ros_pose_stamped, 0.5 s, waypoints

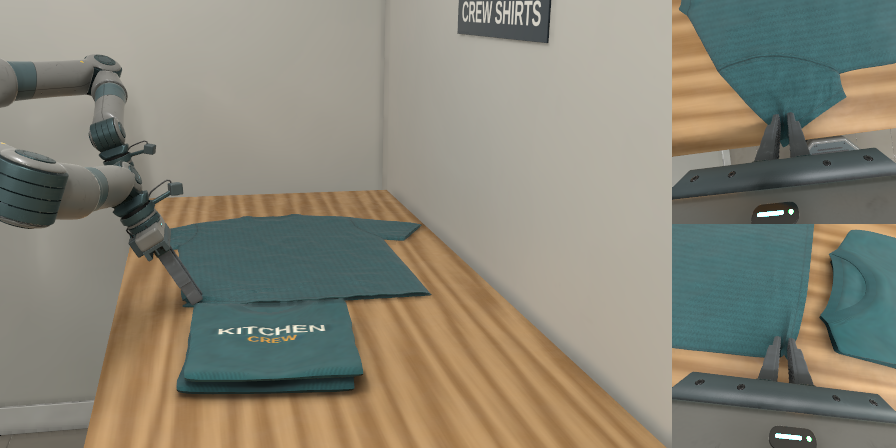R 584 -237 18, 50 1 -87, 1 -100 0, 14. L 473 251 17, 31 0 -95, 0 -100 0, 14. Base. Camera 598 -1785 564, 16 95 -26, 99 -17 0
right_pose: {position: {x: 0.5844, y: -0.2371, z: 0.0184}, orientation: {x: -0.966, y: -0.005, z: -0.259, w: 0.002}}
right_gripper: {position: 0.0138}
left_pose: {position: {x: 0.4731, y: 0.2512, z: 0.0171}, orientation: {x: -0.987, y: -0.002, z: -0.159, w: 0.000}}
left_gripper: {position: 0.0139}
base: {forward: 0.0000, left: 0.0000, turn_left: 0.000}

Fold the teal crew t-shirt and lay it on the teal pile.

right_pose: {position: {x: 0.5842, y: -0.2379, z: 0.0146}, orientation: {x: -0.967, y: -0.001, z: -0.256, w: 0.001}}
right_gripper: {position: 0.0061}
left_pose: {position: {x: 0.4729, y: 0.2516, z: 0.0143}, orientation: {x: -0.988, y: -0.002, z: -0.155, w: 0.000}}
left_gripper: {position: 0.0061}
